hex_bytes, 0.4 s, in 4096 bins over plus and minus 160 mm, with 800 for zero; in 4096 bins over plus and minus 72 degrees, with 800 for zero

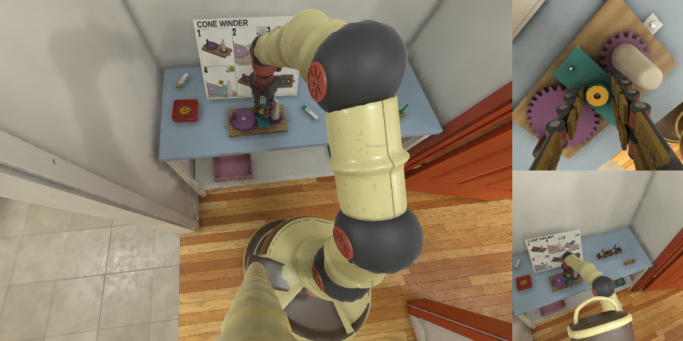R 27 710 537, 1 100 0, 79 -1 -61, 35. Camera 785, 0 93 36, 100 0 0

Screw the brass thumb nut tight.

8058038007FF7FF804FE4
